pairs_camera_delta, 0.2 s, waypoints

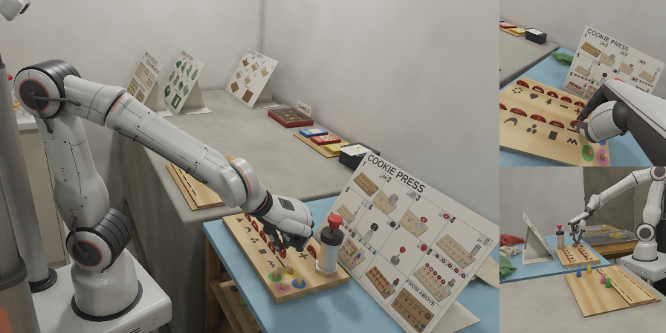R 85 198 1020, -3 77 64, 96 -15 22, 0, tips 22 56 176, 24 75 179, 9 64 89, -15 61 79, -31 60 72. Base. Camera 1520, 6 -90 -44

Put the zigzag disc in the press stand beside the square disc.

position x=+0 y=+8 z=+1 rotation rx=-0.6 ry=+0.1 rz=+0.0 grip=+1 thumb thumb_x=+2 thumb_y=+10 thumb_z=-3 index index_x=+1 index_y=-9 index_z=-3 middle middle_x=+0 middle_y=+0 middle_z=+0 ring ring_x=+0 ring_y=+0 ring_z=+0 little little_x=+1 little_y=+0 little_z=+0 | base forward=+0 left=+0 turn_left=+0.0
